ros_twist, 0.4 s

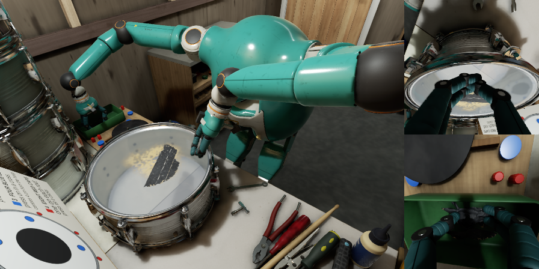R 434 -565 784, -13 0 -99, 99 0 -13, 42, tips 0 -30 146, 12 29 147, -12 29 146. L 390 25 914, 34 -28 -90, 74 67 7, 0, tips 0 -5 139, 12 9 138, -12 2 143. Base. Camera 718 377 1378, -55 -54 -64, -65 75 -7

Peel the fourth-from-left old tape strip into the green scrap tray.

right_twist: {linear: {x: 0.000, y: -0.002, z: 0.015}, angular: {x: -0.01, y: -0.49, z: -0.04}}
right_gripper: {position: 0.043}
right_thumb: {thumb_x: 0.000, thumb_y: 0.000, thumb_z: 0.000}
right_index: {index_x: 0.000, index_y: 0.000, index_z: 0.000}
right_middle: {middle_x: 0.000, middle_y: 0.000, middle_z: 0.003}
left_twist: {linear: {x: 0.000, y: 0.000, z: 0.000}, angular: {x: 0.00, y: 0.00, z: 0.00}}
left_gripper: {position: 0.000}
left_thumb: {thumb_x: 0.000, thumb_y: 0.000, thumb_z: 0.000}
left_index: {index_x: 0.000, index_y: 0.000, index_z: 0.000}
left_middle: {middle_x: 0.000, middle_y: 0.000, middle_z: 0.000}
cmd_vel: {linear: {x: 0.000, y: 0.000}, angular: {z: 0.000}}
